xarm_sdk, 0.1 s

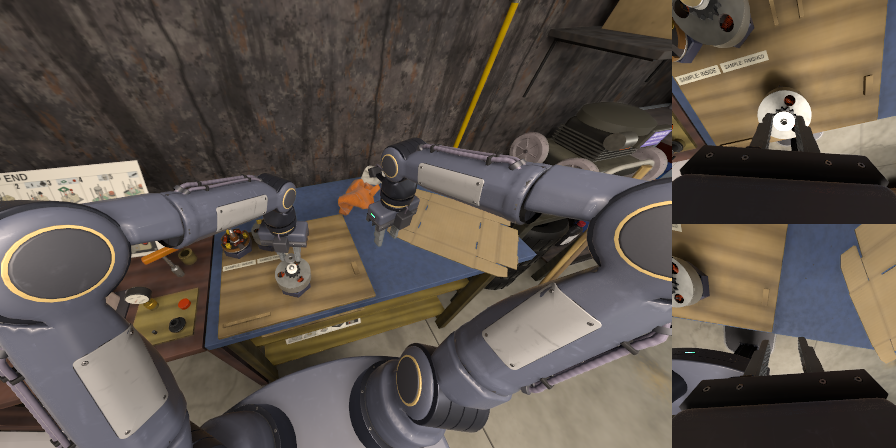R 374 -246 204, -1 0 -100, 26 -96 0, 40. L 430 2 137, 0 0 -100, -33 -94 0, 31. Base. Camera 48 -22 666, 65 -18 -74, -27 -96 0
right.set_servo_cartesian([374.4, -245.5, 204.1, -180.0, 0.3, 15.3])
right.set_gripper_position(306)
left.set_servo_cartesian([430.4, 1.8, 137.0, -180.0, -0.2, -19.3])
left.set_gripper_position(242)
base.move(0.0, 0.0, 0.0)

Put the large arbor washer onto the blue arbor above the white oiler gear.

right.set_servo_cartesian([374.6, -245.5, 204.0, -180.0, 0.3, 15.3])
left.set_servo_cartesian([415.6, 4.6, 135.4, -180.0, 0.1, -19.2])
left.set_gripper_position(208)
base.move(-0.2, 0.2, 0.0)
